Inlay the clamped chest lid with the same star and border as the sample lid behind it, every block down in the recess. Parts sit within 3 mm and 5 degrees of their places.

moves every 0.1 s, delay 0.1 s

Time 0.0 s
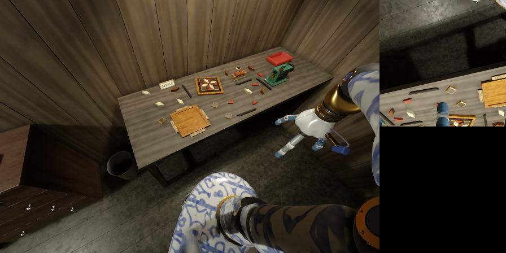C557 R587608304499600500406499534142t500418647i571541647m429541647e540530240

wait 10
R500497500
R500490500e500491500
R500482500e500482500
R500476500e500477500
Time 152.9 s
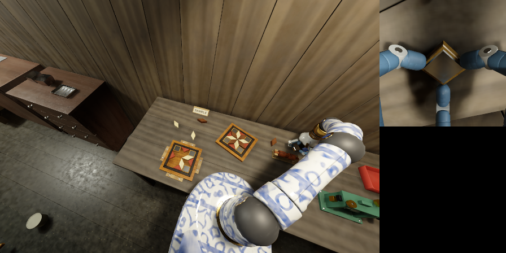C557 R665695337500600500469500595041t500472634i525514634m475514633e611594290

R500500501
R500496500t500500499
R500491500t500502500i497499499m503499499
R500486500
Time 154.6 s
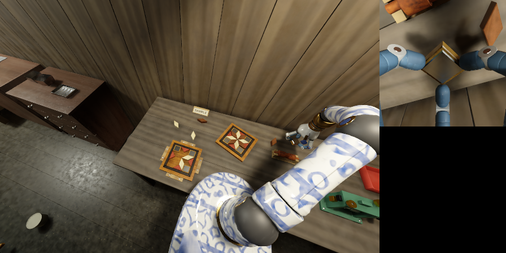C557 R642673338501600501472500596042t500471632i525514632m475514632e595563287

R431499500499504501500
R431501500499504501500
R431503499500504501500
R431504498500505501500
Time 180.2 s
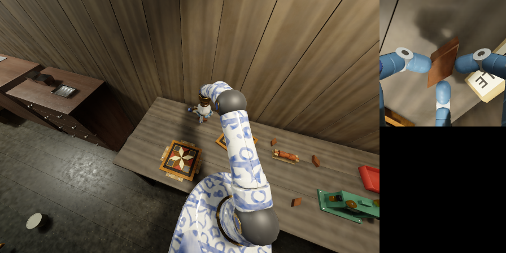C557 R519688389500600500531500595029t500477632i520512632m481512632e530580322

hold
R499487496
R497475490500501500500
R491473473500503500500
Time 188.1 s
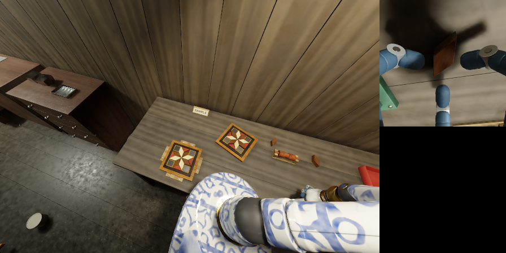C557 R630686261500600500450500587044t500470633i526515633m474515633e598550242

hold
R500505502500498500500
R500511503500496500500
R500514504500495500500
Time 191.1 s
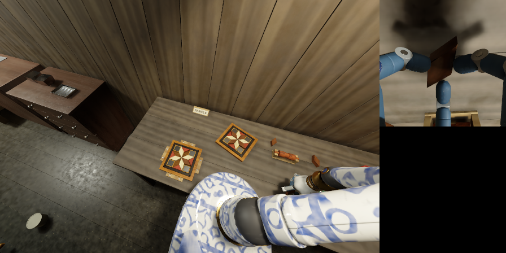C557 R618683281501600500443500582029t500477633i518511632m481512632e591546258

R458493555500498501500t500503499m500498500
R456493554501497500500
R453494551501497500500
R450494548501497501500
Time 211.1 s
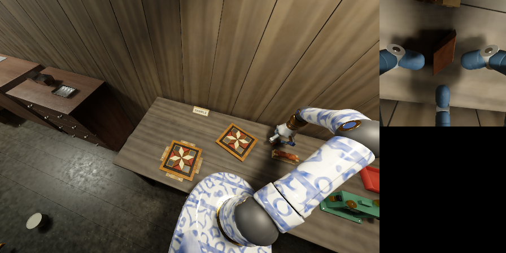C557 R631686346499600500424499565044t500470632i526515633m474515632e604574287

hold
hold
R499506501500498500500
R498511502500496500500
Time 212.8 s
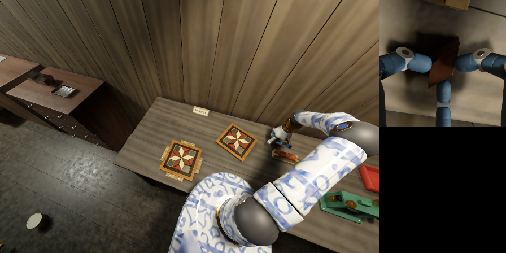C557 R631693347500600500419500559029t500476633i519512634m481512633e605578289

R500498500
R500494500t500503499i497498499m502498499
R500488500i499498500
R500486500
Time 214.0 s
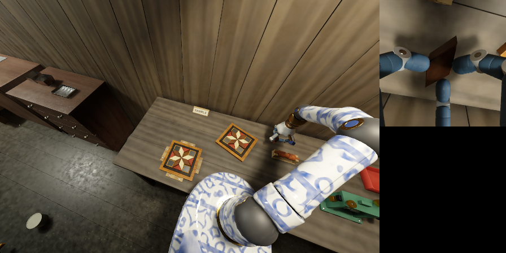C557 R625680346500600500419500559027t500475633i517511632m483510632e600568286

R440489492e475470497
R435497491e474476500
R434500490499501501500
R433500490
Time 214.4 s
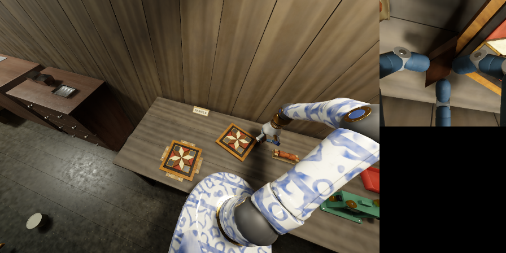C557 R598677342500600500420500560027t500475633i517511632m483510632e588556285

R433500490500501501500
R433501490500502501500
R434501490
R433501490500501501500
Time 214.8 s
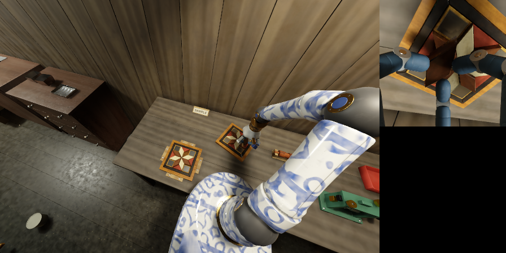C557 R571677337500600500422500562027t500475633i517511632m483510632e574549289

R433500490500501501500
R434500490500501501500
R434501490500502501500
R433501491
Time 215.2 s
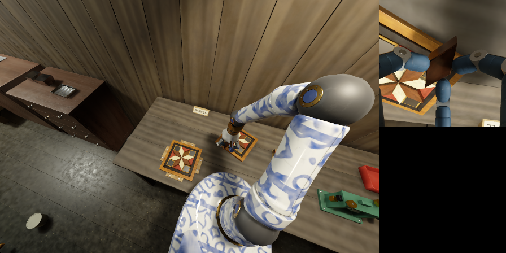C557 R542678333500600500423500564027t500475633i517511632m483510632e558546292

R433500491
R434500490500501501500
R434500489
R434501490500501501500
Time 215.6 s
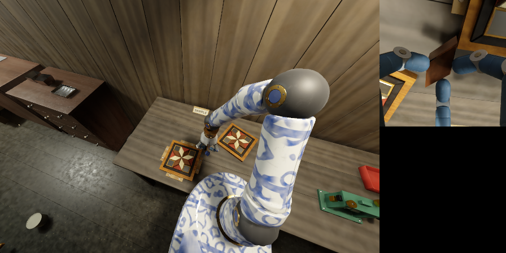C557 R514678328500600500424500565027t500475633i517511632m483510632e541546295

R439502491
R447505491499501501500
R462510493
R478514497
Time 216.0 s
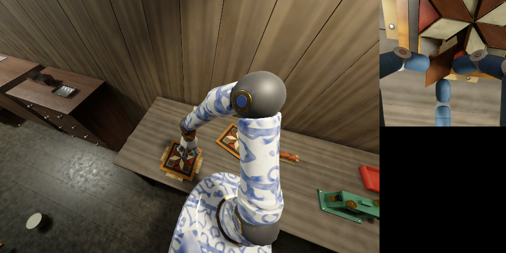C557 R492680325500600499425501566027t500475633i517511632m483510632e528549298

R491510499
hold
R500499500501500500500
hold
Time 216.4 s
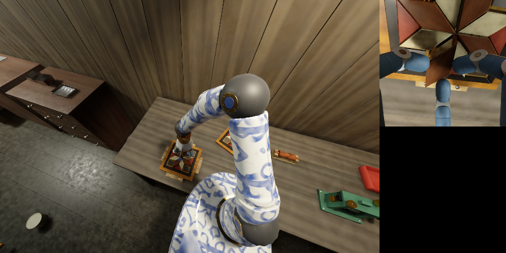C557 R490683324500600500425500566027t500475633i517511632m483510632e525551299

hold
R506491507
R513484517
R525486531
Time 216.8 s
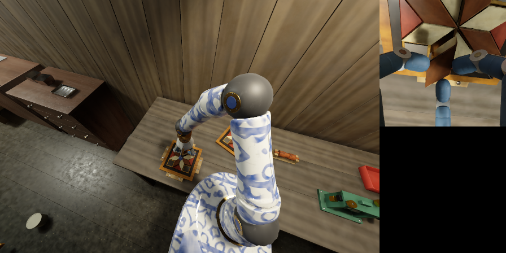C557 R492679328500600500425500566027t500475633i517510632m483510632e529550298

R534494544e531508515
R539502551
R540508550
R535518544
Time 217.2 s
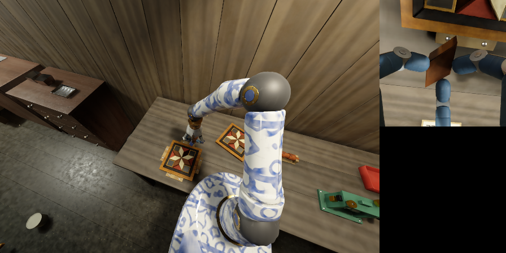C557 R507680347500600500425500566027t500475633i517510632m483510632e541555306

R529526537
R519528524
R509523512
R503515504
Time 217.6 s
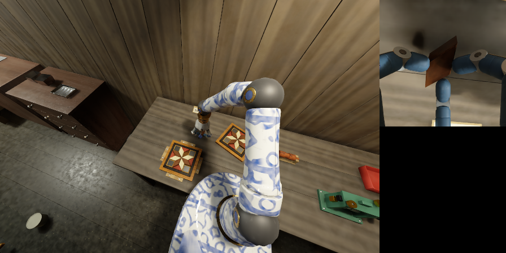C557 R516690358500600499425500566027t500475633i517510632m483510632e545565314

R500507501
hold
hold
hold
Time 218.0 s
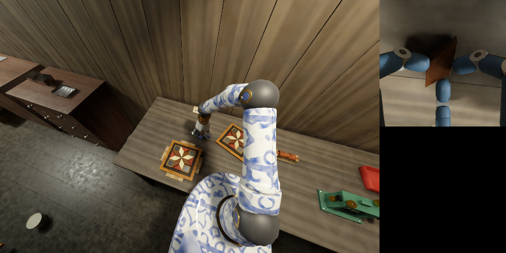C557 R516692359500600500425500566027t500475633i517510632m483510632e545567315

Rt500502499i500499500m500499500
Rt500499500i499500500m501500500
Ri501501500m499501500
Rt500498500i502501500m498501500
Rt500495500i506503500m493503500
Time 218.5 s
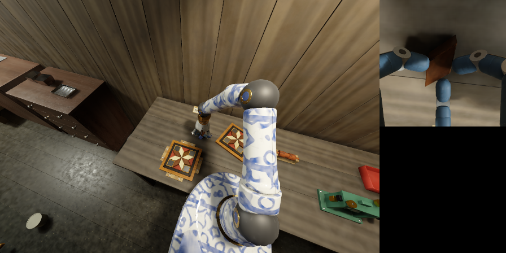C557 R516692359500600500425500566028t500474633i517511633m483511633e544566315

Rt500494500i508504500m492504500
Rt500497500m493504500
hold
R500498500i502501500m498501500
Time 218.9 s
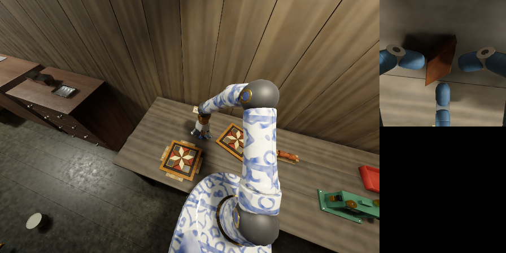C557 R516692359500600500425500566043t500469633i525515633m475515633e544566315

R500493500
R498486495500499500500t500503500i497498500m503498500
R493481486500497500500
R485481471500493500500t500502500i500499500m501500500
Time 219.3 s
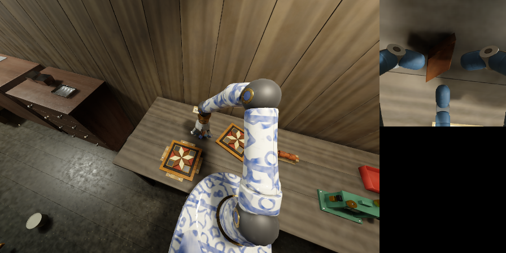C557 R515688357500600500424500565041t500471633i524514633m475514633e544562312

R475486454500486500500t500503499i498498499m503498499
R470492442499480500500t500502500i499499500m501499500
R467496437499477500500t500501499i497499499m503498499
R468499439499478500500t500501500i497499499
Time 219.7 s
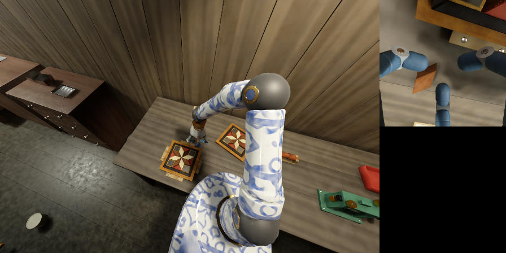C557 R505683337500600501412500547036t500474632i523513632m477513632e537552303

R470500442499480500500t500500501i500500501m500500501
R475503452499485500500t500500501i501501501m499501501
R482508466499490500500
R490509480499495500500
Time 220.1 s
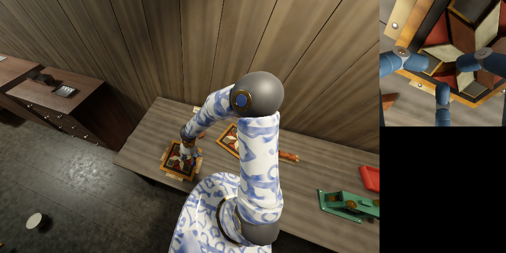C557 R493684315500600501403500523035t500474633i522513633m478513633e527549297

R496505492
hold
hold
R506495512500503500500t500497500i502501500m498501500
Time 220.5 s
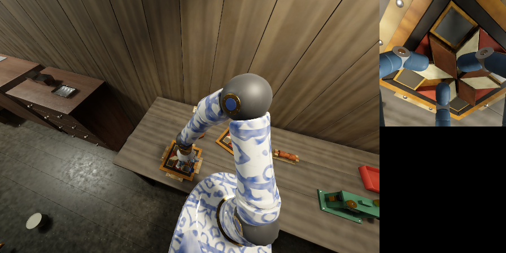C557 R492685311500600500402500520036t500474633i522513633m478513633e525550297

R514490526500506500500t500496500i504502500m496502500
R523491542500512500500
R529496553500518500500
R532500560500523500500
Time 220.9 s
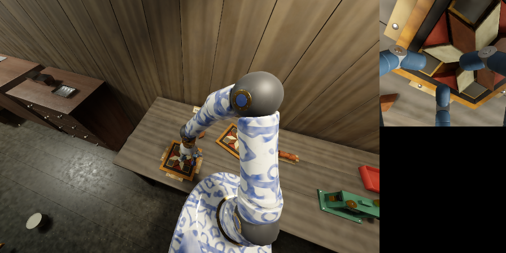C557 R498682324500600500405500532043t500471633i525515633m474515633e535551301

R532500561501524500500e525516520
R531500558501522500500e522518519
R528502552501518500500
R521506539501512500500
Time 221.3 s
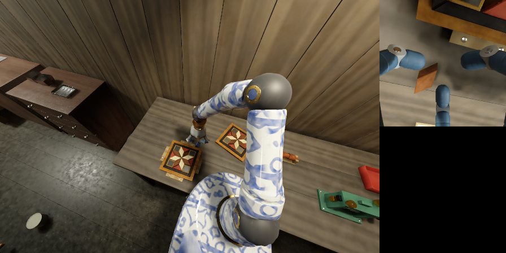C557 R511683349500600499421500561044t500470633i526515633m474515633e544559309

R514509525501506499500
R506507512
R502503503501501500500
R500500500
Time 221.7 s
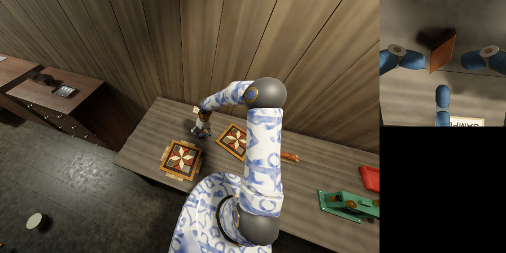C557 R516686359500600500426500568044t500470633i526515633m474515633e546563312

hold
hold
R500505499
R500510499
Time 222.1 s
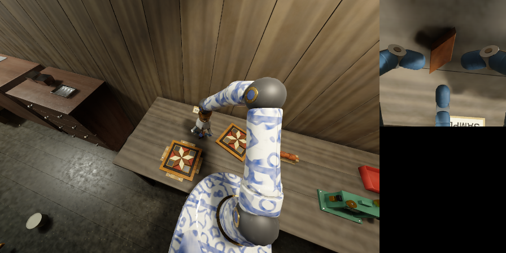C557 R516686359500600500427500568044t500470633i526515633m474515633e546563313

R499514499
R499514499
R500510500
R501506500
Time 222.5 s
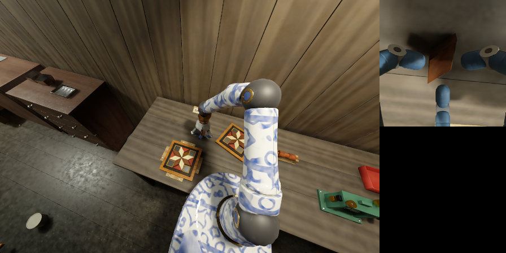C557 R516692358500600500427500568044t500470633i526515633m474515633e545566315

R501503500
R500501500
hold
Rt500503500i495497500m505497500
Rt500508500i490494500m510494500
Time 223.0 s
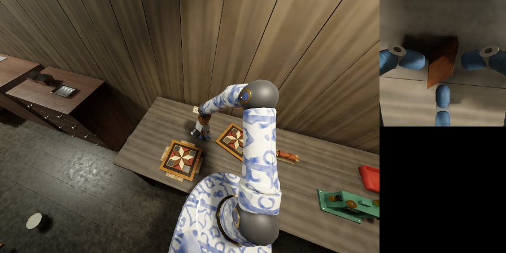C557 R516693358500600500427500568044t500470633i526515633m474515633e544567315

Rt500507500m510494500
Ri495497500m505497500
Rt500499499i499499499m501499499
Rt500501498i497498497m503498497
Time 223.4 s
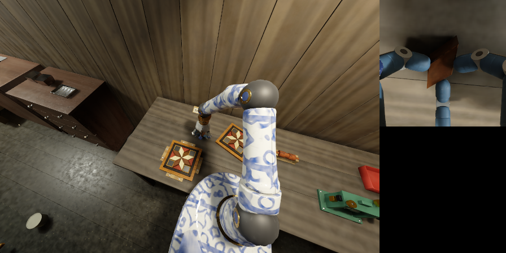C557 R516693359500600500427500568029t500475633i518511633m482511633e544567315

R500499500
R500496500t500503499i497498498m503498498
R500491500m502498499
R500486499
R501488499t500502499i499497500
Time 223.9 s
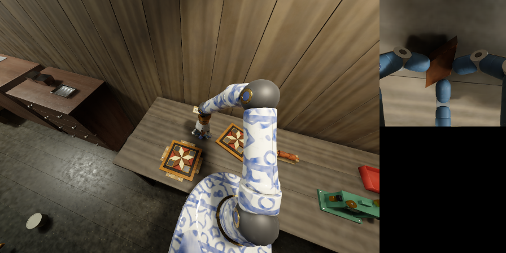C557 R516690358500600500427500568027t500475633i517511632m483510632e545565314

R501493500
hold
hold
hold
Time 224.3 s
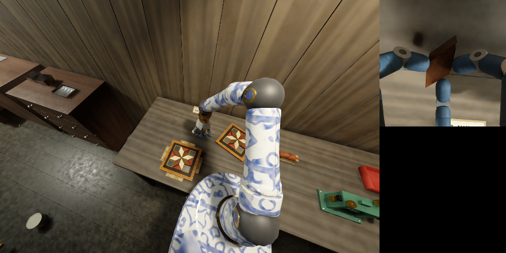C557 R516688358500600500427500568027t500475633i517510633m483510632e545564313

R494492492m500497500
R487483484
R477477472
R470479463
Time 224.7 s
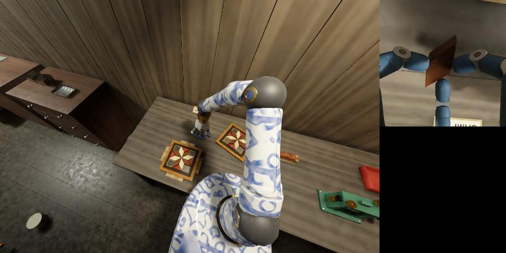C557 R513683354500600501427500568027t500475633i517510633m483510633e542558308

R465487456
R463495453
R465501455
R469505461
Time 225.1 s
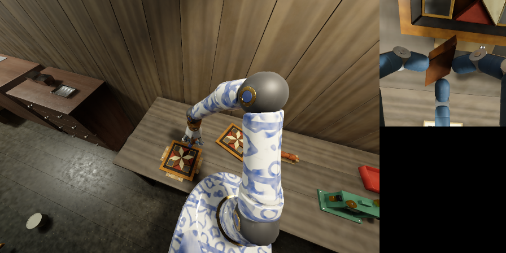C557 R498679335500600501427500568027t500475633i517510633m482509633e532550300

R478510472
R487513484
R495509493
hold
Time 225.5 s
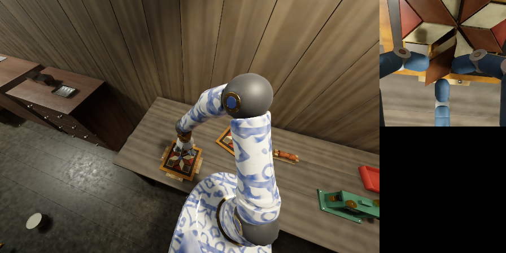C557 R490683325501600500427500568027t500475633i517510633m482509633e525551299

hold
hold
R506491507
R513483516
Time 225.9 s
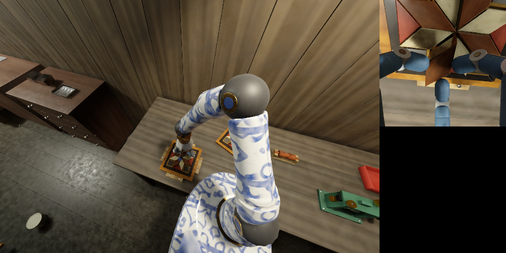C557 R490683325500600500427500568027t500475633i517510633m482509633e527551299

R524485532
R533494545
R538502551
R539508550
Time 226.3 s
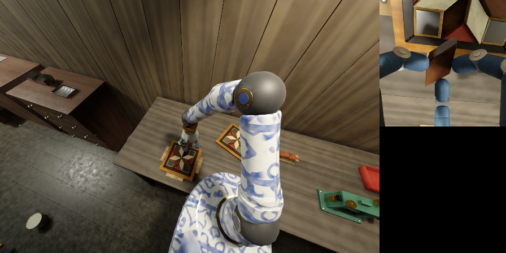C557 R501678340500600500427500568027t500475633i517510633m482509633e537553303

R535518544
R529526537
R519527524
R509523512
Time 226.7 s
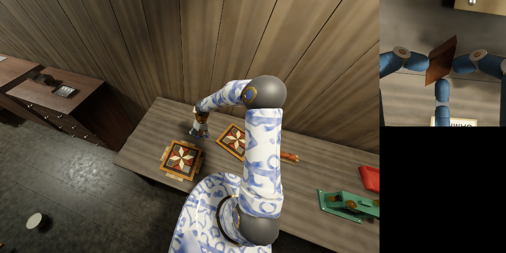C557 R514686357500600499427500568027t500475633i517510633m482509633e544564313

R503515504
R500507501
R499502500500499500500
hold
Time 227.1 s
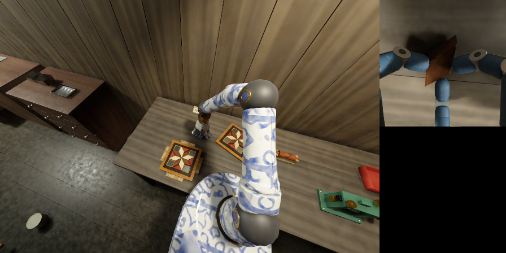C557 R516692359500600500427500568027t500475633i517510633m482509633e544567315

R500500500
hold
Rm501499499
Rt500501500i500499500
R500499499t500499500i501500500m499500500
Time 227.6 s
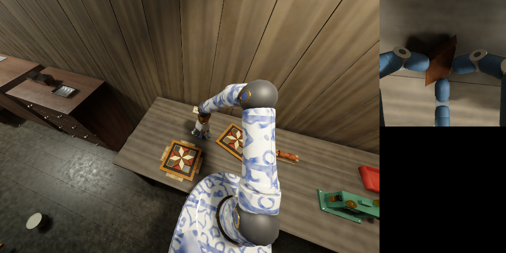C557 R516692359500600500426500567027t500475633i517510633m483510633e544567315

R500495499t500498500i501501500m498501500
R499489498t500499500m499500500
R495483491500499500500t500497500i505503500m495503500
R490480480500496500500t500499500m496503500e500481486
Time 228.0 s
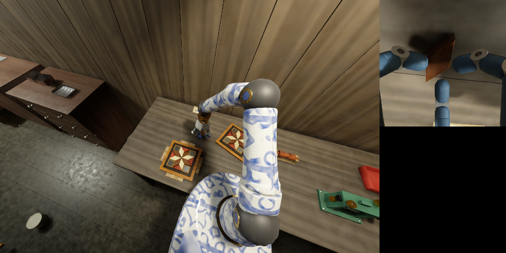C557 R515688357500600500426500567031t500473633i519511633m481510633e544563313

R480484462500489500500t500501500e494478482
R472490447500482500500e486477479
R468495438500478500500e480479479
R467498437499477500500e478482480
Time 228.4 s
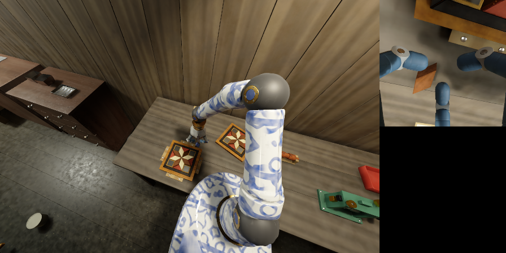C557 R505683337500600501412499548036t500474633i523513633m477513633e539554304

R469500440499478500500e476487482
R472501446499481500500e476491485
R479505458499488500500e478496491
R486509472499493500500e481501497
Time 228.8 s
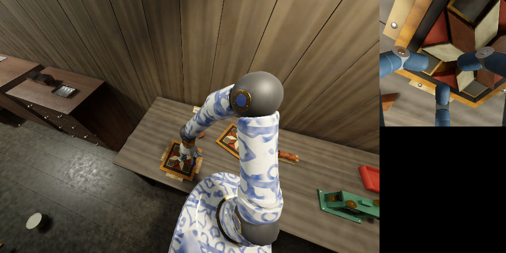C557 R493684315500600501403500524036t500474633i523513633m477513633e528549298

R493508487e489503500
Re497502501
R500500499
hold
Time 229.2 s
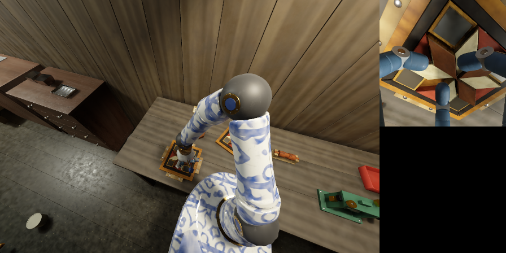C557 R491686311500600500402500521036t500474633i523513633m477513633e525550297

R499499501
R493498507
R485497514500501500500
R477498521500502500500
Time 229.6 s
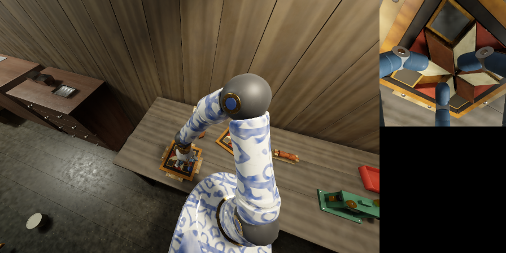C557 R488685314500600500402500522036t500474633i523513633m477513633e525551299

R474499524500503500500
R478501520
R484503514
R492502508
